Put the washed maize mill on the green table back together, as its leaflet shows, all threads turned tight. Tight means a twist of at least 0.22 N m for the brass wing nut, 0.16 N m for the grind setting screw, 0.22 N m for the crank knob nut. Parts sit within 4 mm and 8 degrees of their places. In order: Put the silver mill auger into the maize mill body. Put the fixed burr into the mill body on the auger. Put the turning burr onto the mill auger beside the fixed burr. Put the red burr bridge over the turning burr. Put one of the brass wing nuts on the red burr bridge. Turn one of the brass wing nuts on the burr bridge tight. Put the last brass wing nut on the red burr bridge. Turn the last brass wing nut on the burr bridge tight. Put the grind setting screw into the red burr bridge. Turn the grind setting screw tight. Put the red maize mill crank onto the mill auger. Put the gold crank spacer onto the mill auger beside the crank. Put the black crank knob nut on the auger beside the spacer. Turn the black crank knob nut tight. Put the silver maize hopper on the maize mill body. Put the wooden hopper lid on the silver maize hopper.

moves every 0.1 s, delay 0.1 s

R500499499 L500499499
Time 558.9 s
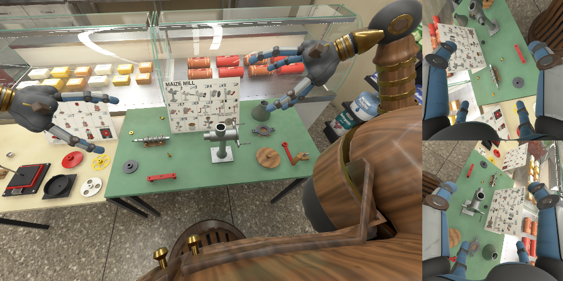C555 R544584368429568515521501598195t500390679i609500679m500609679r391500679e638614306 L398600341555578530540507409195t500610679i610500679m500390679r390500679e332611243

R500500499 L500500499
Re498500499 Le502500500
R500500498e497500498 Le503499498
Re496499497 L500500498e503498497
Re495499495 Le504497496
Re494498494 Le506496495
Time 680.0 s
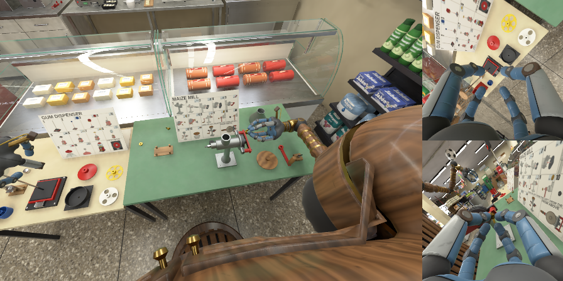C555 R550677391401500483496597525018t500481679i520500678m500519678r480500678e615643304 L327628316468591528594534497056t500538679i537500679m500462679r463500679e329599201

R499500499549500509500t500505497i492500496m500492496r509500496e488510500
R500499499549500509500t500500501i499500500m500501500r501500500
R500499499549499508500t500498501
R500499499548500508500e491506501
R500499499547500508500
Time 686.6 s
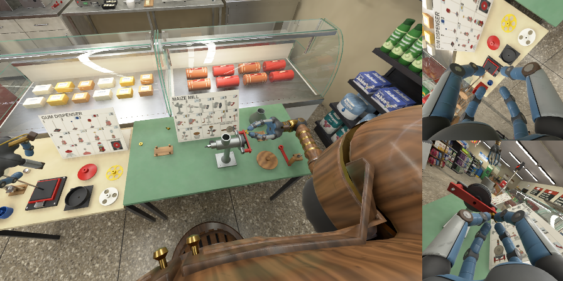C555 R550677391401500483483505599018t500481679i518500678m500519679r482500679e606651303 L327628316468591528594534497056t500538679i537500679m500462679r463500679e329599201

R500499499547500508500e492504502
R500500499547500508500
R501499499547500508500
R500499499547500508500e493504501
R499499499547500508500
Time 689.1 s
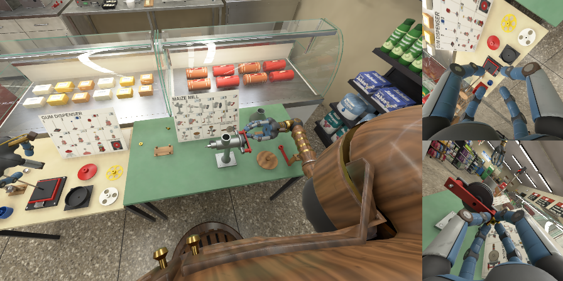C555 R544677390402500482483511598018t500481679i519499679m500519679r481500679e602654301 L327628316468591528594534497056t500538679i537500679m500462679r463500679e330599201

R501500500453501492500
R501500499453501492500i498503499e511492502
R500500499453500492500
R501499499453500492500
R500499499452500492500e512490503
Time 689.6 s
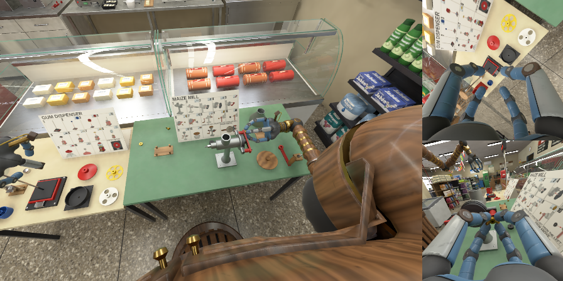C555 R544677390402500483491586550018t500481679i519500679m500519679r481499679e608650302 L327628316468591528594534497056t500538679i537500679m500462679r463500679e330599201

R501499499451500491500
R501500499450500491500e513488505
R501500499451501492500
R501500499451501491500r501500499e513486505
R500499499451500491500
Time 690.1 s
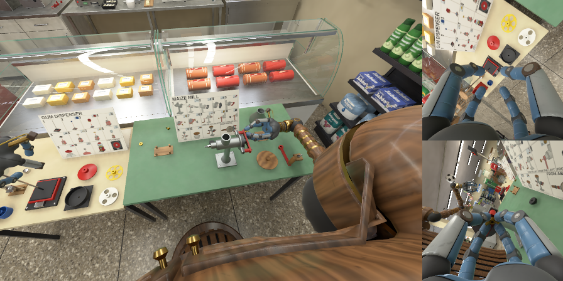C555 R544677390401500483507591459018t500481679i519500679m500519679r481500679e615644303 L327628316468591528594534497056t500538679i537500679m500462679r463500679e329599201

R501499499451500492500r502500500e513484508
R501500499464500494500
R501499499485500497500i499501500
R500499499497500499500
hold
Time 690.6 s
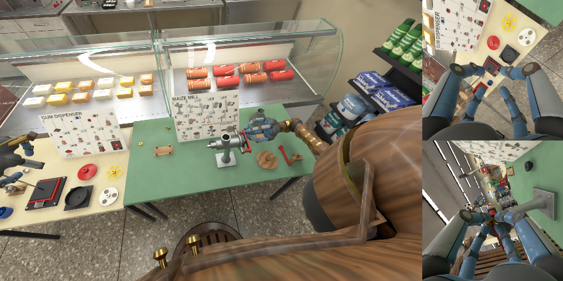C555 R544677390402500483516540410018t500481679i519501679m500519679r481500679e620637306 L327628316468591528594534497056t500538679i537500679m500462679r463500679e329599200

Ri499500499r502499499
R505499500506500501500
R512499501516500503500i499500499
R514499501528500505500
R509500500541500507500i500499500r500500499e491509499
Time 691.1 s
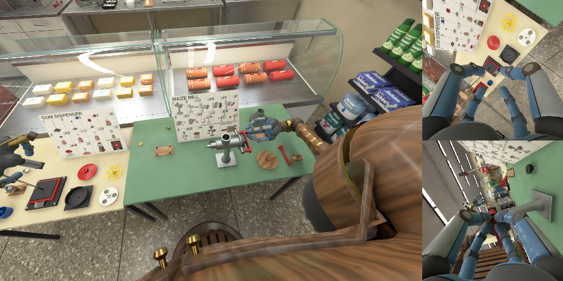C555 R547677391402500483515551415018t500481679i518501678m500519679r482500679e620638306 L327628316468591528594534497056t500538679i537500679m500462679r463500679e329599201

R505500500548500508500i501499501r499500500e489510499
R502499499549500509500e487512499
R500499499549500509500
R499500499549500508500
R499500499550500508500e489509501
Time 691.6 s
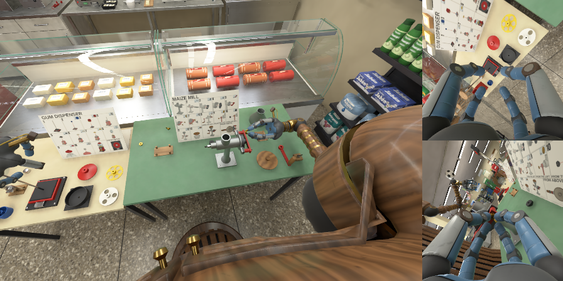C555 R549677391401500483502599485018t500481679i519500679m500519679r482500678e614644304 L327628316468591528594534497056t500538679i537500679m500462679r463500679e329599200

R500499499550499508500
R501499499549499508500
R500499499548500509500e490508501
R500499499547500509500
R500499499547500508500
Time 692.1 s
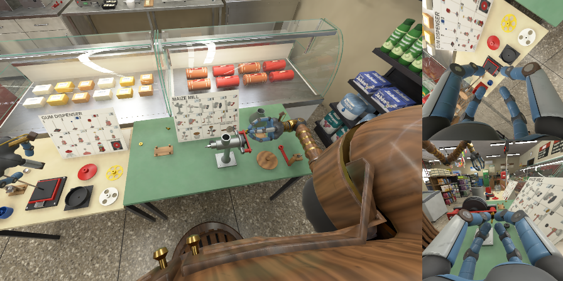C555 R549677391401500483488568572018t500481679i519500679m500519679r482500678e608650303 L327628316468591528594534497056t500538679i537500679m500462679r463500679e329599200

R500499499547500508500e491505502
R500499499547499508500
R500500499547500508500
R500500499547500508500e493504502
R500499499547500508500
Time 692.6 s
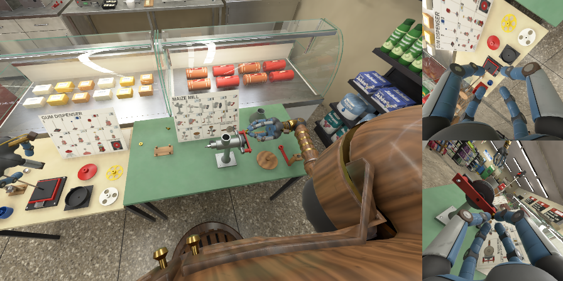C555 R549677391401500483483483597018t500481679i519500679m500519679r482500678e602654303 L327628316468591528594534497056t500538679i537500679m500462679r463500679e329599200

R501499499547500508500
R500499499547500508500e494502503
R500499499547500508500
R500500499547500507500
R500500499547500508500e495503502
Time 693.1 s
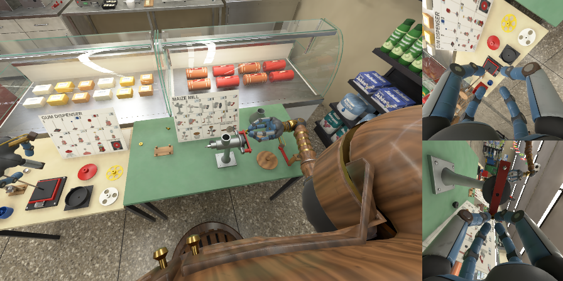C555 R549677391401500483493411545018t500481679i519500679m500519679r482500678e598656303 L327628316468591528594534497056t500538679i537500679m500462679r463500679e330599200

R500499499547500508500
R498499499547500508500e495502501
R491499498541500507500e496502498
R485499496531500505500e494505496
R488499496503500500500e495504496
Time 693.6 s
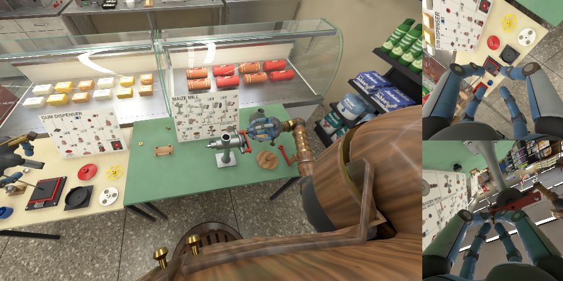C555 R547677391401500483507408461018t500481679i519500679m500519679r482500678e595657303 L327628316468591528594534497056t500538679i537500679m500462679r463500679e329599200

R496499498472500495500e501499499
R500500499456500493500e506497501
R501500499452500492500
R501499499453500492500m499499499
R501499499453500492500e508495501
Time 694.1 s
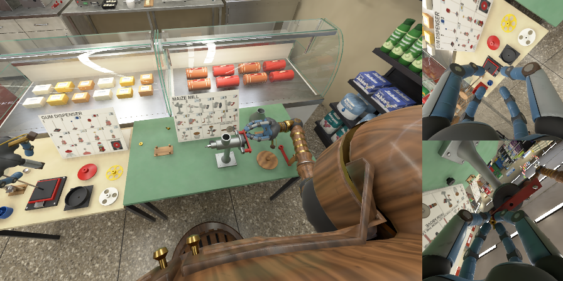C555 R544677390402500483499400505020t500481679i519500679m501520680r482500678e596658301 L327628316468591528594534497056t500538679i537500679m500462679r463500679e330599200

R501499499453500492500t500501500m498498499
R501500499453500492500e509494501
R500500499453500492500
R501499500453500492500
R500500500453500492500t500502499m498498499e509494502
